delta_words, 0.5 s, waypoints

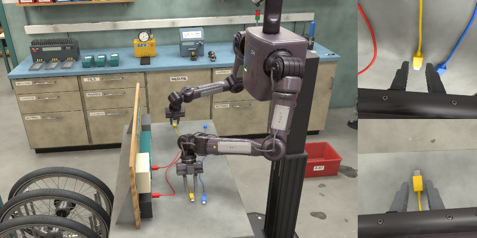R -54 936 1755, -6 90 42, 99 0 13, 29. L 25 937 1130, 6 91 -42, 99 0 13, 29. Base. Camera 974, -1 46 89, 100 3 0

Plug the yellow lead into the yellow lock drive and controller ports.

R down 20 away 1 ccw 1 L left 1 down 19 near 2 tipaway 0 B500500500
